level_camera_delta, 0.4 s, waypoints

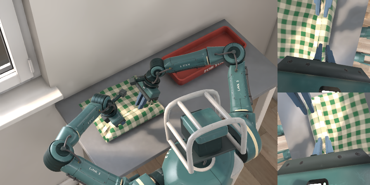R 14 1608 1124, -34 92 -22, -53 1 85, 12. L -61 1609 1045, 34 92 21, 53 0 -85, 12. Base. Camera 1686, 1 80 59, 100 -1 0

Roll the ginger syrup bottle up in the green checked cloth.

R491519484493500511500 L517518495506500489500 B500500500
